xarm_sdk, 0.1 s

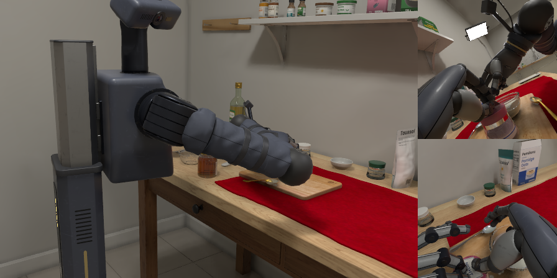R 576 55 863, 51 50 -70, 78 -61 14, 70, tips 15 4 124, 24 89 125, 6 90 125, -10 40 66, -21 39 60. L 529 109 860, 12 -85 -51, -21 48 -85, 0, tips 12 -38 123, 20 -49 123, 5 -50 123, -13 -110 121, -30 -107 101. Base. Camera -241 -1083 1230, 42 88 -23, 91 -43 2
right.set_servo_cartesian([575.6, 55.0, 862.5, 168.4, -44.5, 60.5])
right.set_gripper_position(624)
right.move_thumb(14.7, 4.1, 124.3)
right.move_index(23.7, 89.2, 125.4)
right.move_middle(6.1, 89.9, 125.2)
right.move_ring(-9.6, 40.2, 65.7)
right.move_little(-21.0, 39.4, 59.6)
left.set_servo_cartesian([529.2, 109.4, 859.9, -120.8, -6.8, -167.8])
left.set_gripper_position(0)
left.move_thumb(12.3, -38.3, 123.2)
left.move_index(19.9, -48.6, 123.4)
left.move_middle(5.0, -50.2, 123.3)
left.move_ring(-12.5, -109.8, 120.9)
left.move_little(-29.6, -107.1, 100.6)
base.move(0.0, 0.0, 0.0)

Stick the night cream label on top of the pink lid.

right.move_thumb(14.5, 3.6, 124.3)
right.move_index(24.4, 89.4, 125.3)
right.move_middle(6.3, 89.7, 125.4)
right.move_ring(-9.7, 40.2, 65.6)
right.move_little(-21.6, 39.3, 59.5)
left.set_servo_cartesian([529.1, 109.4, 860.1, -120.8, -6.8, -167.8])
left.move_thumb(14.5, -48.1, 119.8)
left.move_index(19.8, -42.8, 120.8)
left.move_middle(5.0, -44.6, 120.1)
left.move_ring(-12.5, -109.1, 120.9)
left.move_little(-29.7, -107.7, 100.2)
